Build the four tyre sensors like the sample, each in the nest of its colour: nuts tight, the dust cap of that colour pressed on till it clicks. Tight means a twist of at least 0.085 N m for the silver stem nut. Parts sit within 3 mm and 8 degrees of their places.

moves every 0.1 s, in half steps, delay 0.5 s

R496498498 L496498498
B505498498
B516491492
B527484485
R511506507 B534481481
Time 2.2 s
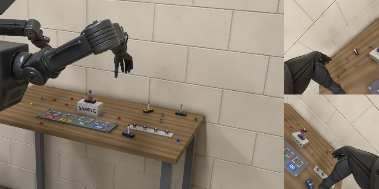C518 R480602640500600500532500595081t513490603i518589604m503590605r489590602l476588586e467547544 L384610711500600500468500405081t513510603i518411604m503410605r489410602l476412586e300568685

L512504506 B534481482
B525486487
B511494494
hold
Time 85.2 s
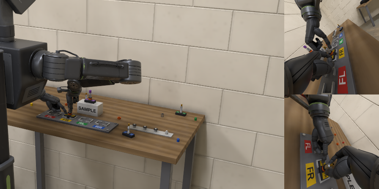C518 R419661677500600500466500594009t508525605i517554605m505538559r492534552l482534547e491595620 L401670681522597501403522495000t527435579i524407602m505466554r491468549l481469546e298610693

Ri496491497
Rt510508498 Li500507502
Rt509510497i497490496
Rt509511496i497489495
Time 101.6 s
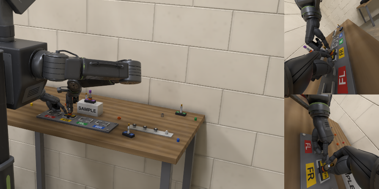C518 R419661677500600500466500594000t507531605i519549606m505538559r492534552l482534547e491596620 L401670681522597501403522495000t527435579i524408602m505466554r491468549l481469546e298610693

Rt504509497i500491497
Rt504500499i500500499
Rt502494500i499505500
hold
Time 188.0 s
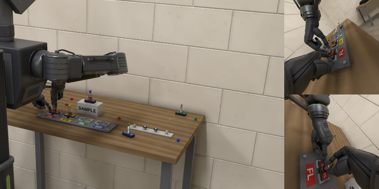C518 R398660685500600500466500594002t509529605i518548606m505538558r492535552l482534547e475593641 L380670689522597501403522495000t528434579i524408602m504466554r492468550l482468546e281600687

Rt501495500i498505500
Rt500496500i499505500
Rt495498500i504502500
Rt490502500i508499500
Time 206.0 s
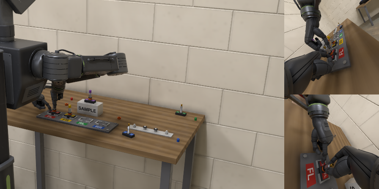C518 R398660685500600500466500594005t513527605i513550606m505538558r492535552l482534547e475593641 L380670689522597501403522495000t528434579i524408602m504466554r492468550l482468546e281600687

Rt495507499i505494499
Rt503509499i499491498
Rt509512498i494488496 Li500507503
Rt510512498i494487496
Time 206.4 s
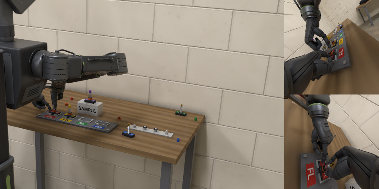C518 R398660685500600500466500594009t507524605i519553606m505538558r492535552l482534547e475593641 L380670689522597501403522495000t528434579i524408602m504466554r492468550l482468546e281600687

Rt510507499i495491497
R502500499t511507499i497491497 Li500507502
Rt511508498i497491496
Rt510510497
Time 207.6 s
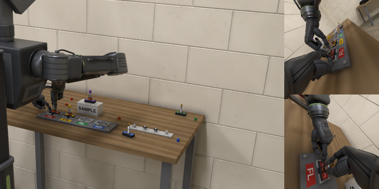C518 R398660685500600500466500594002t510529605i516549606m505538558r492535552l482534547e475593641 L380670689522597501403522495000t528434579i524408602m504466554r492468550l482468546e281600687

Rt495498500i504502500
Rt490502500i508499500
Rt489505500i510496500
Rt493506499i507494499
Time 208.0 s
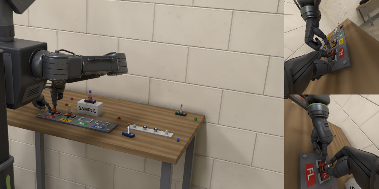C518 R398660685500600500466500594006t513526605i513551606m505538558r492535552l482534547e475593641 L380670689522597501403522495000t528434579i524408602m504466554r492468550l482468546e281600687

Rt500508499i501492499
Rt507511498i496489497
Rt510512498i494487496
Rt511507499i495491497
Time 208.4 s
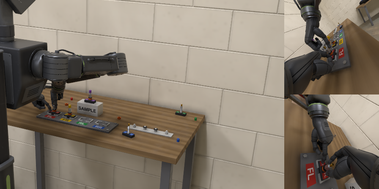C518 R398660685500600500466500594007t505526605i521552606m505538558r492535552l482534547e475593641 L380670689522597501403522495000t528434579i524408602m504466554r492468550l482468546e281600687

hold
Rt511508498
Rt510510497i497490495
Rt509511496i497489495
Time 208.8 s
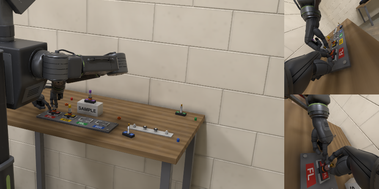C518 R398660685500600500466500594000t504532604i522546605m505538558r492535552l482534547e475593641 L380670689522597501403522495000t528434579i524408602m504466554r492468550l482468546e281600687

Rt509512496
Ri498488495
R500500497t508513495 Li500507503
Rt507514495i499487495
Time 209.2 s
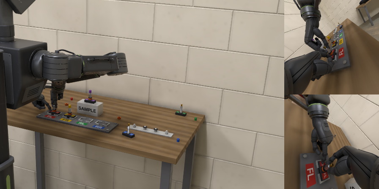C518 R398660685500600500466500594001t508530605i519548606m505538558r492535552l482534547e475593641 L380670689522597501403522495000t528434579i524408602m504466554r492468550l482468546e281600687

Rt503499500i498501500
Rt502496500i498504500 Li500507502
Rt501496500i499504500
Rt497497499i502503499
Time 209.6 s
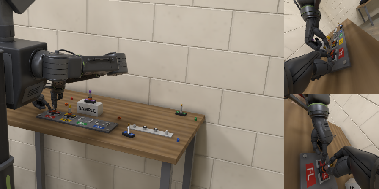C518 R398660685500600500466500594003t511528605i515549606m505538558r492535552l482534547e475593641 L380670689522597501403522495000t528434579i524408602m504466554r492468550l482468546e281600687

Rt492500500i507500500
Rt489503500i510497500
Rt490505500i509495500
Rt497507499i504493499
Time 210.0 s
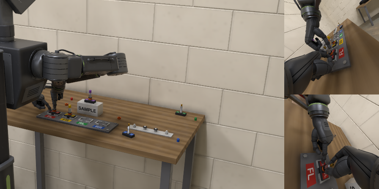C518 R398660685500600500466500594007t513525605i513552606m505538558r492535552l482534547e475593641 L380670689523597501403523495000t528434579i524408602m504466554r492468550l482468546e281599687

Rt505510499i498490498
Rt510513498i494487496
Rt511508499i494490497
hold
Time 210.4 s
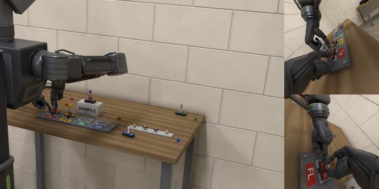C518 R398660685500600500466500594006t503526605i522551606m505538558r492535552l482534547e475593641 L380670689522597501403522495000t528434579i524408602m504466554r492468550l482468546e281600687

Rt510508498i496491496 Li499507502
hold
Rt509511496
Rt509512496i498489495
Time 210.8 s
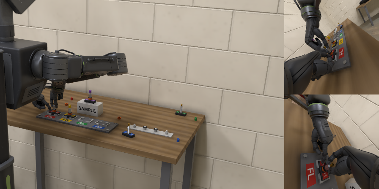C518 R398660685500600500466500594000t505532605i521546606m505538558r492535552l482534547e475593641 L380670689522597501403522495000t528434579i524408602m504466554r492468550l482468546e281600687

Rt509513495i498488495
Ri498487495
hold
Rt502500500i498500500
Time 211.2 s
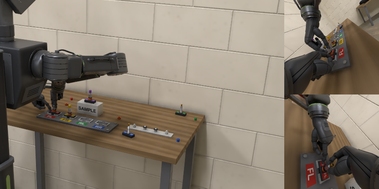C518 R398660685500600500466500594001t508529605i518548606m505538558r492535552l482534547e475593641 L380670689522597501403522495000t528434579i524408602m504466554r492468550l482468546e281600687

Rt501497500i499503500
Rt501495500i499504500
Rt499497499i501503499
Rt494499499i505501499
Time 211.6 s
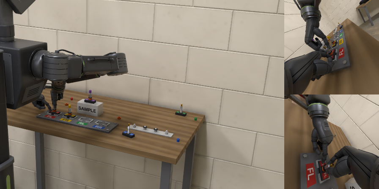C518 R398660685500600500466500594003t513528605i514550606m505538558r492535552l482534547e475593641 L380670689522597501403522495000t528434579i524408602m504466554r492468550l482468546e281600687

Rt490502500i509498500
Rt489505500i510496500
Rt494506500i506494500
Rt501509499i500492498
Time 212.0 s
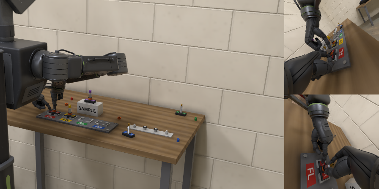C518 R398660685500600500466500594008t514525605i513553606m505538558r492535552l482534547e475593641 L380670689522597501403522495000t528434579i524408602m504466554r492468550l482468546e281600687

Rt508512499i495488497
Rt510512498i494487496
Rt510507499i495491497
Rt511507498 Li500508503
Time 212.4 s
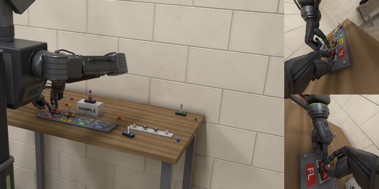C518 R398660685500600500466500594004t502528605i524550605m505538558r492535552l482534547e475593641 L380670689522597501403522495000t528434579i524408602m504466554r492468550l482468546e281600687

hold
Rt510510497i497490496
Rt510511496i497489495
hold
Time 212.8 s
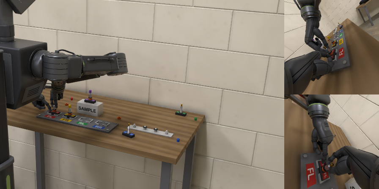C518 R398660685500600500466500594000t505532605i521546606m505538558r492535552l482534547e475593641 L380670689522597501403522495000t528434579i524408602m504466554r492468550l482468546e281600687

Rt508513495i497488495
Rt508513495 Li500507502
Rt507514495
Rt502499500i499502500
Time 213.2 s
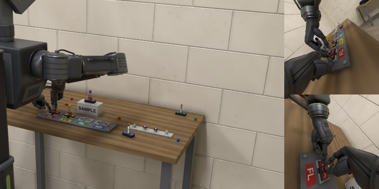C518 R398660685500600500466500594001t508529605i518548606m505538558r492535552l482534547e475593641 L380670689523597501403523495000t528434579i524408602m504466554r492468550l482468546e281599687

Rt501496500i500505500
Rt500496500
Rt496497500i503502500 Li499507502
Rt491500500i507499500
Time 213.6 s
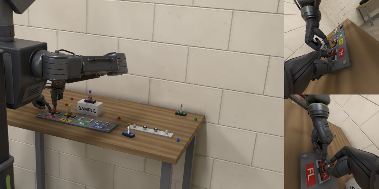C518 R398660685500600500466500594003t513528605i513549606m505538558r492535552l482534547e475593641 L380670689523597501403523495000t528434579i524408602m504466554r492468550l482468546e281600687

Rt489504500i510496500
Rt492506500i508494500
Rt498508499i502493499
Rt506511498i497490497
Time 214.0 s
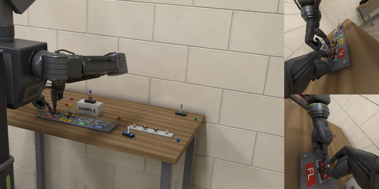C518 R398660685500600500466500594009t513525605i513553606m505538558r492535552l482534547e475593641 L380670689522597501403522495000t528434579i525408602m504466554r492468550l482468546e281600687

Rt510513498i494487496
Rt511507499i495490497
hold
Rt510508498i496491496
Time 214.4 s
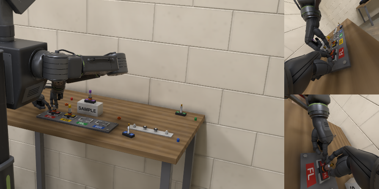C518 R398660685500600500466500594001t502529605i524548606m505538558r492535552l482534547e475593641 L380670689522597501403522495000t528434579i524408602m504466554r492468550l482468546e281600687

Rt510509497
Rt510510496i497489495
Rt509512496i497488495
hold
